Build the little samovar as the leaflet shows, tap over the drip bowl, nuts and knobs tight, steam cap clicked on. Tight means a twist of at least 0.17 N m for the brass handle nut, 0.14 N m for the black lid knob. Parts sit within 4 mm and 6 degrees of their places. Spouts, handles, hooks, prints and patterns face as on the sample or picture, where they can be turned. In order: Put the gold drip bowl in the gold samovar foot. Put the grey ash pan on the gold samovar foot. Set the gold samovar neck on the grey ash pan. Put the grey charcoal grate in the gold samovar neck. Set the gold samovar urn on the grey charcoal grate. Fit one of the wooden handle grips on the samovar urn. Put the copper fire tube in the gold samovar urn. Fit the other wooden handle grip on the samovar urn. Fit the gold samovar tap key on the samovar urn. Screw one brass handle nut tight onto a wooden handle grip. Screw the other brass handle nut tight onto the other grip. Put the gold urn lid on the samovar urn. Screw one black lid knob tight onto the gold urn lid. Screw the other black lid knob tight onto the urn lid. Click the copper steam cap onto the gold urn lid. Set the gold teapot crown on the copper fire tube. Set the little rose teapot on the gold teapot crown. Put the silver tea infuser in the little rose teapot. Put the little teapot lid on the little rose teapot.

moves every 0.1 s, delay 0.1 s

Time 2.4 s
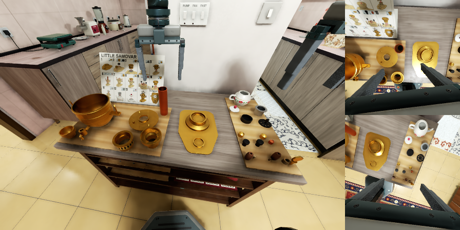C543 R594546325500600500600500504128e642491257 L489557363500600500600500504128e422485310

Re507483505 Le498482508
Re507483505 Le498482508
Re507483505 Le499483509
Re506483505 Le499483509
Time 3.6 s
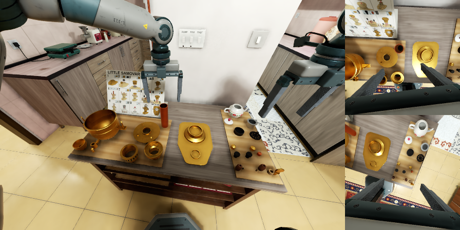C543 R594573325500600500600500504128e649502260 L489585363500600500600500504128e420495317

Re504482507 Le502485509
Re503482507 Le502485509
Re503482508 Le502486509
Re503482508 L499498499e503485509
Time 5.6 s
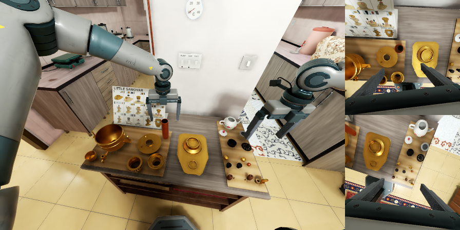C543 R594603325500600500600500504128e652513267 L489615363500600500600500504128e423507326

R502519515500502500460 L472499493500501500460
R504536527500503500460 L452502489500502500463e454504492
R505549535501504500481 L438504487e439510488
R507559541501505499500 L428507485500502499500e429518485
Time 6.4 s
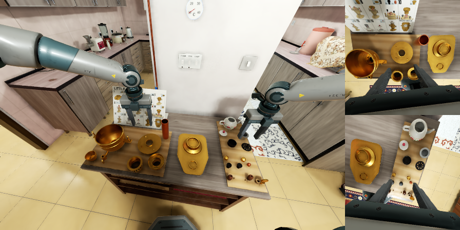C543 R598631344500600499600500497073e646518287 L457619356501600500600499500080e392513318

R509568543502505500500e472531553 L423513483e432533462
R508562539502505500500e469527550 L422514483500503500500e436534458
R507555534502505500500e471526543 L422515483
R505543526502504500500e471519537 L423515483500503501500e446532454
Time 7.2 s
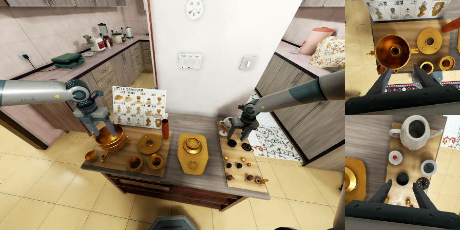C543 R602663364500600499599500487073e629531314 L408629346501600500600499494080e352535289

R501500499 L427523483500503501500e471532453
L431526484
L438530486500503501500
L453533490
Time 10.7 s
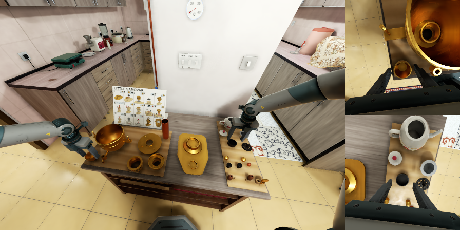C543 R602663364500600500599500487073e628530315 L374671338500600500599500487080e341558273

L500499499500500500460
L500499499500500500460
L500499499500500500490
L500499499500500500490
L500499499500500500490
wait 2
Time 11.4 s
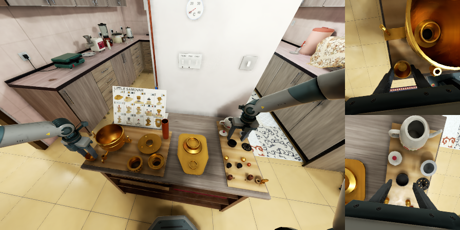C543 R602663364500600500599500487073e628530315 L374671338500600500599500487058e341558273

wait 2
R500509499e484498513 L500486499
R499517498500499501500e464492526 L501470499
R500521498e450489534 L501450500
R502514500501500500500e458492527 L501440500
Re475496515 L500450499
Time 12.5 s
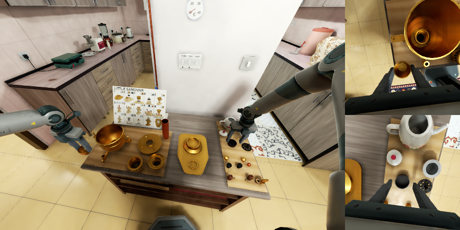C543 R602669364500600501599500487073e614526324 L374651338500600500599500487058e339552267

hold
R501489497e507495494 L503485499
R504477493e516489486 L508470498
R510465484e531480471 L521454498
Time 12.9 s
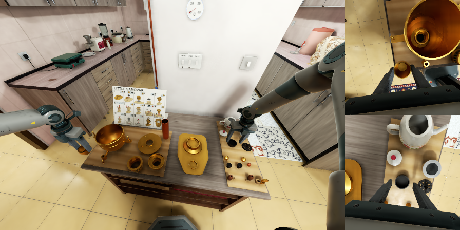C543 R602668364500600500599500487073e614526323 L375651338500600500599500487058e339552267

R518458473e546480457 L535447496
R525456463e557483444 L552450495
R531456457e555482438 L566458494
R533459454e547481438 L575469494
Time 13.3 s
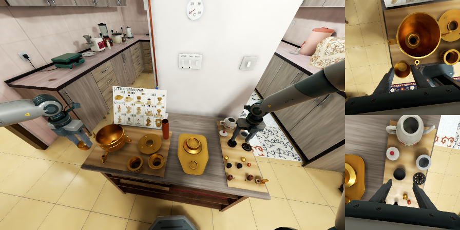C543 R607657357500600501599500487073e627519312 L384636338501600501599500487058e339548268

R532463453e536479442 L580478494
R529469456499500499500e529483448 L581487493
R525475461e523487455 L581493493
R520482468e517492465 L582499492
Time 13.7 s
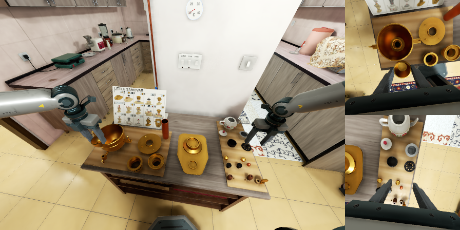C543 R617644344500600501599501487073e640512292 L408628337500600500599500487058e346542281

R516489476e512495475 L583502492
R510494484e506498487 L583505492
Re502500495 L583508493
L583510493
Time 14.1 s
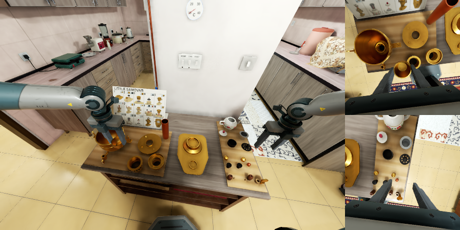C543 R622640335500600501599500487073e645510281 L434628335499600500599501487058e360538301

L582513493e570502557
L581515493e575506553
L581517492e577508548
L580519492
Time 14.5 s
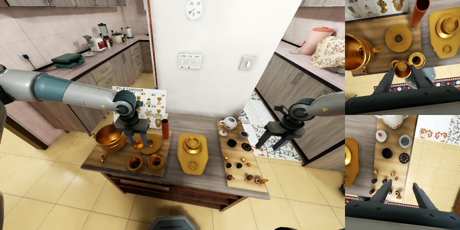C543 R623640334501600500599500487073e645509280 L460632333499600500599501487058e381538319

L579520493
L578523493
L578525493e580523525
Re500502502 L577528493
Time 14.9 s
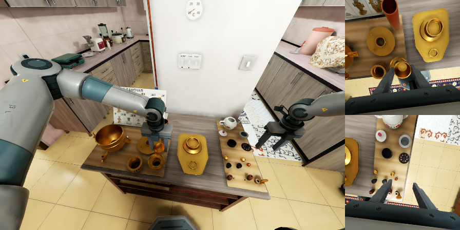C543 R623640334501600500599499487073e645509281 L486639331499600500599501487058e406543332

L576530493
L573534493
L569538493
L560540494
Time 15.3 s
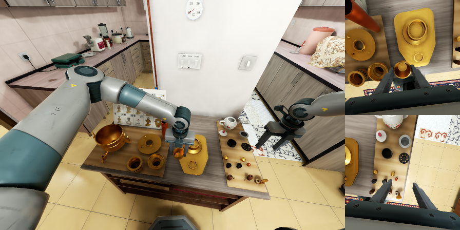C543 R622640334500600500599500487073e644509280 L510649329499600499599500487058e431551338

L548539496
L532535497
L518529498
L507519499
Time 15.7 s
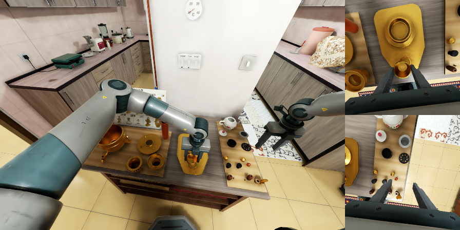C543 R622640334500600500599500487073e644509280 L527662328500600499599500487058e449562338

hold
L500503499
hold
hold
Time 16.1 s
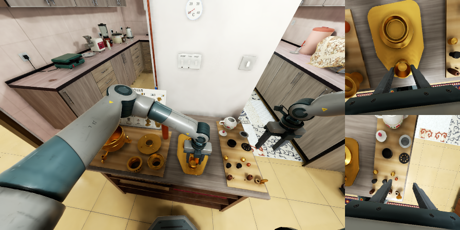C543 R622640334500600500599500487073e644509281 L530667328500600500599500487058e452566337

hold
hold
L498499499
R498498499 L497499499
hold
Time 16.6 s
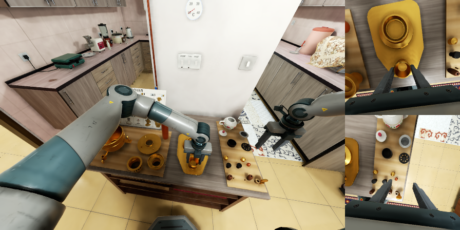C543 R622640334500600500599500487073e644509280 L530667328500600500599500487058e452566337

hold
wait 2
L500500499
L500502499
L500504499
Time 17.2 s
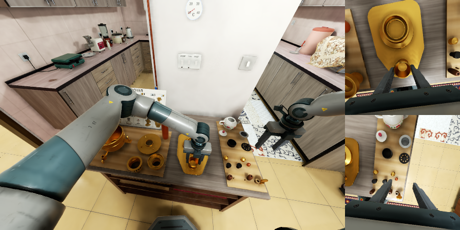C543 R622640334500600500599500487073e644509281 L529667328500600500599500487058e451566337

L500505499
L500505499
L500505499
L499505499
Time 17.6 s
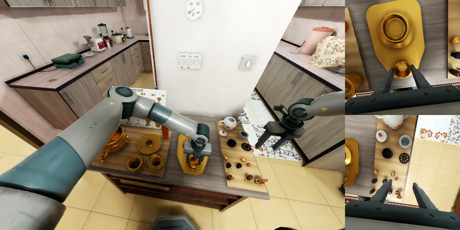C543 R622640334500600500599500487073e644509281 L530669328500600500599500487058e452567337

L499505499
L499504499
hold
hold
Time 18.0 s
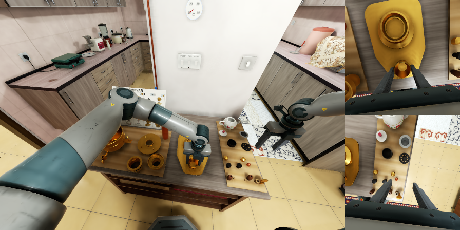C543 R622640334500600500599500487073e644509281 L530671328500600500599500487058e452568337

hold
hold
L499499499500500500516
hold
hold
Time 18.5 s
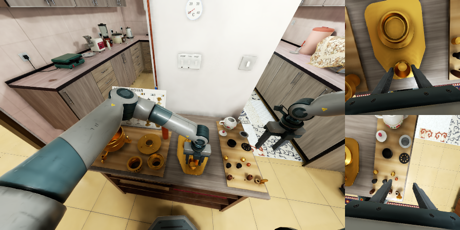C543 R622640334500600500599500487073e644509281 L530671328500600500599500487074e452569337

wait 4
R500498498
R502497498
R505496497500501500500
R508495496500502499500
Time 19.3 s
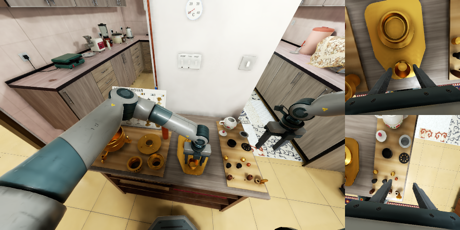C543 R623640334500600500599500487073e644509280 L530671328500600500599500487074e452569337

R511494495501503499500e507504489
R514493494501504499500e509505485
R516493492501504499500e512507481
R518492491501504499500e512507479
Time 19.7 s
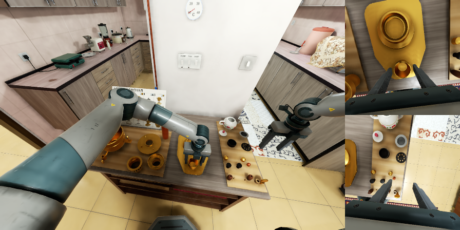C543 R626638333501600501599499483073e646509277 L530671328500600500599500487074e452569337

R519492490501505499500e513508478
R519493489501506499500e514511476
R519494488501506499500e515513474
R519495487501506500500e515515473
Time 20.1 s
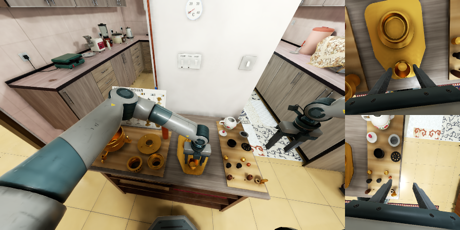C543 R633636330502600502598499478073e650511269 L530671328500600500599500487074e452569337

R519497486500506500500e516518472
R517498485500506501500e516521472
R515501485500506501500e516525473
R512502486500506501500e515528475
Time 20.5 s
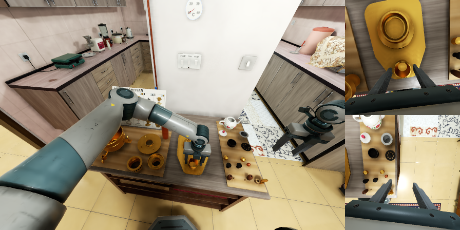C543 R639635326501600502596500471073e655516259 L529671328500600500599500487074e452569337

R509505487500505501500e515532476
R506507489500505502500e514536478
R502509490499504503500e514539479
R498510492499503503500e512541484
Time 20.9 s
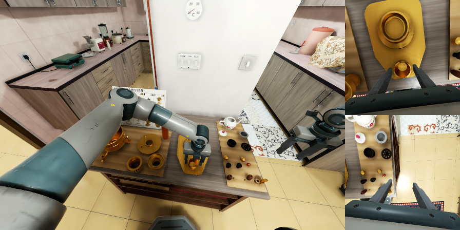C543 R642637322499600503594502466073e660525250 L529671328500600500599500487074e452569337

R495511495499502503500e511544487
R491512498499501503500e510547490
R488513501499501503500e508546495
R485512504499500503500e506546500
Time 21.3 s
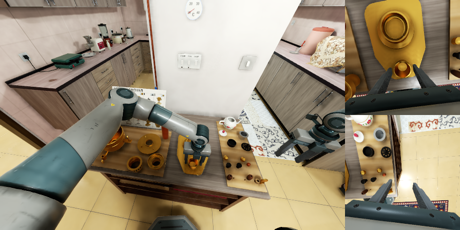C543 R641641321495600501593505463073e663537245 L529671328500600500599500487074e452569337

R482512507499499503500e504546506
R479510510499498502500e502544510
R477509513499497502500
R476507515499496501500
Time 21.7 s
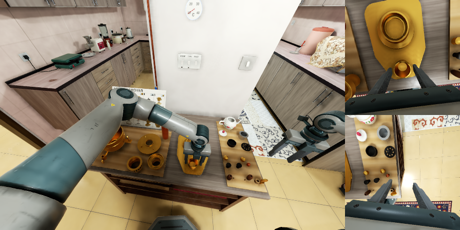C543 R635645324492600500593507464073e665550246 L529671328500600500599500487074e452569337

R475504517499495501500e497538522
R475502519500495500500e495534525
R475499520500494500500e494530526
R475498521500494499500e493526528
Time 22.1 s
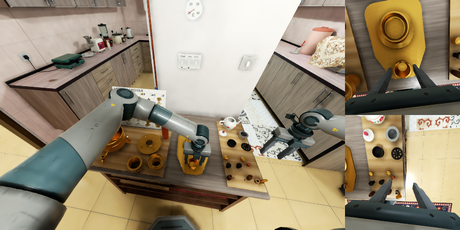C543 R628647329491600499595508469073e664562251 L529671328500600500599500487074e452569337

R476496521500494499500e492521530
R476494521500494498500e491519531
R478492521501494498500e491515529
R479490520501494497500e490513530
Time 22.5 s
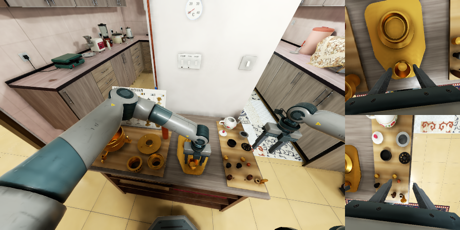C543 R620646336493600498597507475073e662569260 L529671328500600500599500487074e452569337

R481490519501495497500e491510527
R482490517501495497500e491507526
R485489516501495497500e491504525
R487489514501496497500
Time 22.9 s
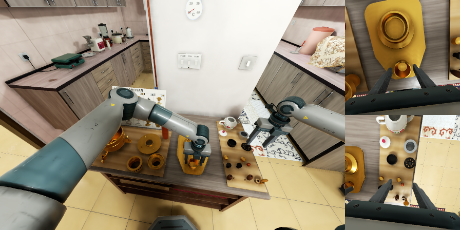C543 R615643343496600499598504481073e659572268 L529671328500600500599500487074e452569337

R488490512501496497500
R490491510
R491493508501498498500
R494494506501498498500
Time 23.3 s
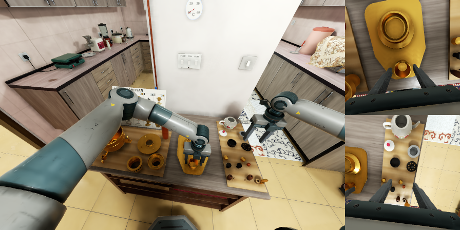C543 R611641347499600499599501485073e657573274 L530671328500600500599500487074e452568337

R496495504
Re498499505
hold
hold
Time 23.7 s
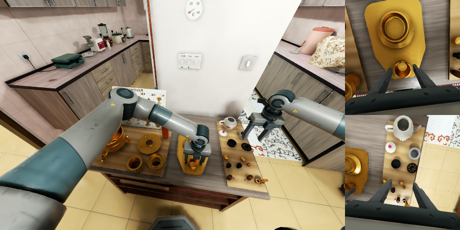C543 R610640348500600500599500487073e656574277 L530671328500600500599500487074e452569337

hold
hold
R495506506500501500500 L498487499
R490516513500502500500 L494475499500501500500
R484531523500503500500 L482465499500502500500
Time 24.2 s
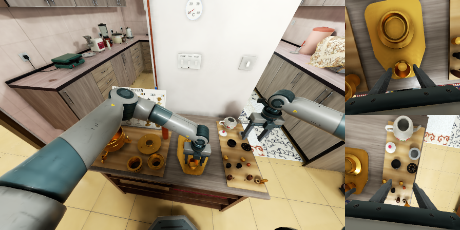C543 R610640349500600500599500487073e656574277 L529670328500600500599500487074e452568337

R481543530500504500500 L466464498500503500532
R480549532500504500500 L448468498500503500500
R481548530501505500500 L434473497500503500500e439473501
R485540523 L425480497500504500500e432477497
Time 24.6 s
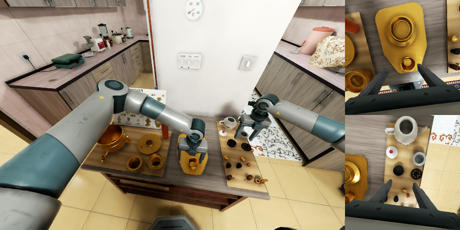C543 R605652357500600499599500483073e650581286 L521660328500600500599500484106e442560338

R489531516501504500500e485517516 L421486496500504501500e427480493
R494519509 L419491496500504501500e425486488
L419494496499504501500e424488484
L419497496499504501500e424490479
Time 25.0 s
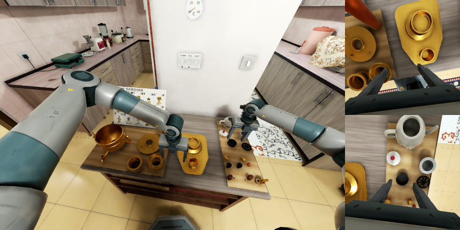C543 R601663364499600499598500479073e645587291 L497654327500600501598500480106e420552336

L419499497499504501500e425491474
R499500499 L419502496500504500500e425493468
L422503497500504500500
L429504496500504500500
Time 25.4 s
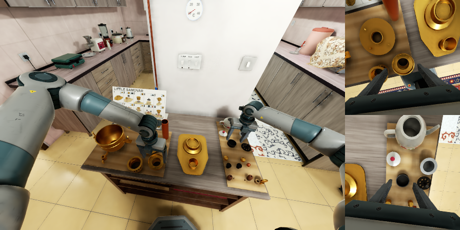C543 R601665364499600500598500478073e645588292 L472655327500600500597500476106e395550329

L438505496500504501500
L451506497500504501500
L464505498
L479504499
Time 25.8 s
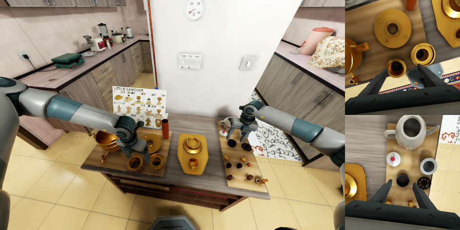C543 R602664364499600500598501478073e646587292 L451656326500600500596500471106e376549318

hold
L496501499
hold
hold
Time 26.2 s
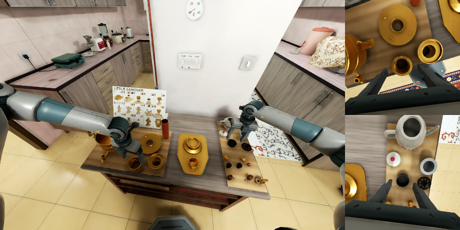C543 R602664364499600500598501478073e645587292 L446657326500600500595500470106e372550314

hold
R500507499501500499500
R500515500
R500522500
R500523500
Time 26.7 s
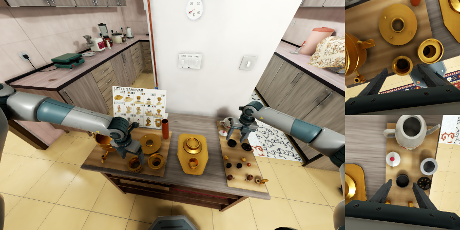C543 R602666365500600500598500478073e645588292 L446657326500600500595500470106e372550314

R500519499
R500515499
R500508499
hold
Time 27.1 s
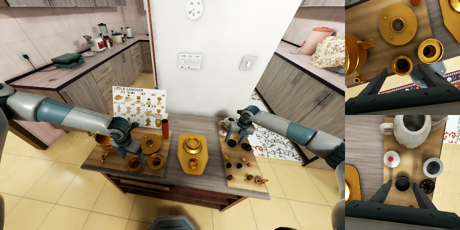C543 R602673365500600500598500478073e644591292 L446657326500600500595500470106e372550314

hold
R499499499500500500460
R499499499500500500460
R499499499500500500460
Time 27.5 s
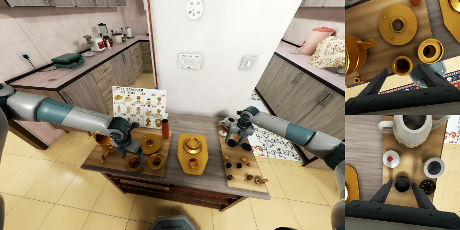C543 R602674365500600500598500478056e644591292 L446657326500600500595500470106e372550314

R499499499500500500490
R499499499500500500490
R499499499500500500490
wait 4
R498487499 L499509499
R495475498 L498518499
R484465498500501500500 L498526499500501500500e503516504
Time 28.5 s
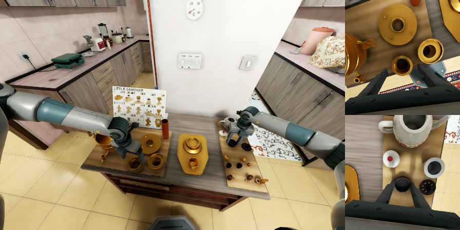C543 R601674365500600500598500478053e644591292 L446657326500600500595500470106e372550314

R470463498500503500500 L498527499e505517504
R451466497500504500500 L499523499e504515504
R437470497500504500500 L500517500e503512503
R427476496500504500500 L500510499e502508502
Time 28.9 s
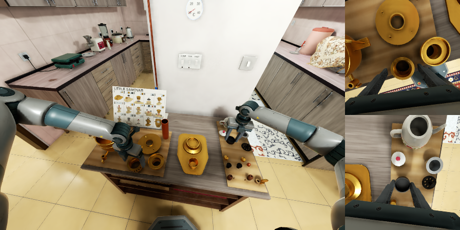C543 R594663364500600501597500476053e643589295 L445666326500600500595500469106e373555316

R423481496500505500500 Le501504501
R421487495500505500500 L499502499
R420490495500505500500 L499500499500500500460
R420495495500505500500 L499500499500500500460
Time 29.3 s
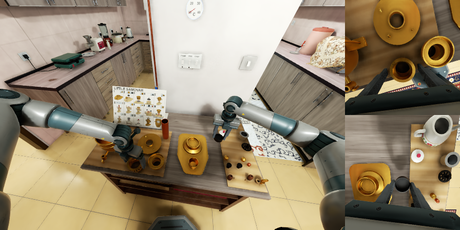C543 R571657363501600501596500471053e633592305 L446668326500600500595500469106e374557316

R423499495500505500500 L499499499500500500460
R430504496500505501500 L500499499500500500490
R440508496500504501500 L500499499500500500490
R456513497500504501500 L500499499501500500490
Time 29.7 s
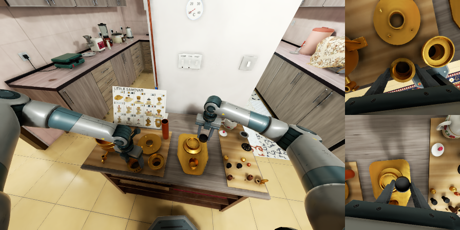C543 R546656362501600500594499466053e617597317 L446669326500600500595500469084e374557316

R471515498
R485511498
L500499499500500500500
R498502499
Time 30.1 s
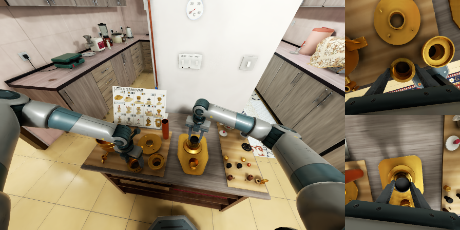C543 R534661362500600500593500462053e608601320 L446669326500600500595500469084e374558316

hold
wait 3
R501499499
R502499499 L501499498
hold
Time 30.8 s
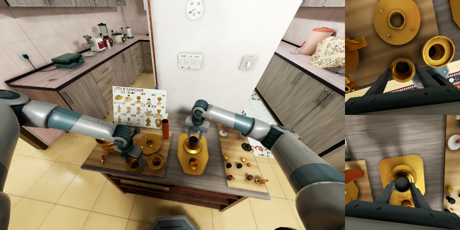C543 R534662362500600500593500462053e608601320 L446669326500600500595500469084e374557316

hold
hold
hold
R500501499
R500503500500501499500
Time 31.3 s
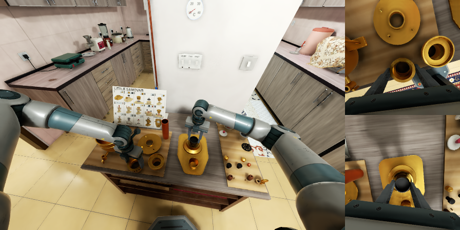C543 R534662362500600500593500462053e608601320 L446669326500600500595500469084e374558316

R500505500
R500505500
R500506499501500500500
R500505499
